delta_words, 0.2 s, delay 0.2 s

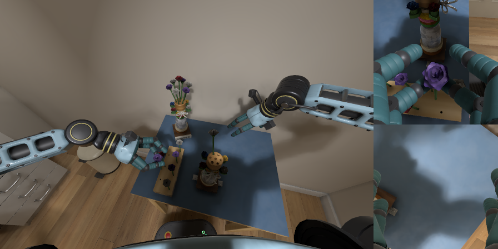R 239 429 342, -10 95 29, 94 0 33, 112, tips 18 -65 131, 19 65 131, -19 64 131, -19 -65 131. L -87 416 196, 85 53 -7, -11 4 -99, 27, tips 19 22 131, 19 -22 131, -19 -8 128, -19 9 128. Base. Camera 650, 0 78 63, 100 0 0

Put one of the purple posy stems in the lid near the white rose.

R right 0 tipaway 0t500500500i500501500m500501500r500500500 L right 86 up 68 near 10 tipaway 4 cw 16 tipleft 3 close 1t500500500i500501500m500505498r500496498 B500500500
